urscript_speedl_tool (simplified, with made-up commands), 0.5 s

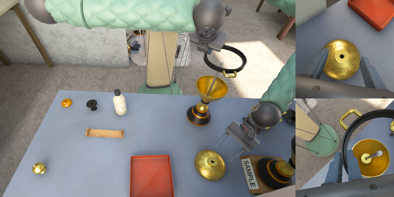R 233 379 545, 33 82 46, 81 0 -58, 11. L 312 653 244, -53 77 -35, -55 0 83, 62. Base. Camera 792, 0 78 62, 100 0 0

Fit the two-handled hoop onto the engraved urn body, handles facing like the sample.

right: speedl(in_tool([-0.074, 0.001, 0.102, 0.00, 0.00, 0.00]), a=5)
right: rq_move(255)
left: speedl(in_tool([-0.001, 0.001, 0.003, 0.00, 0.00, 0.00]), a=5)
left: rq_move(112)
set_base([0.000, 0.000, 0.000])
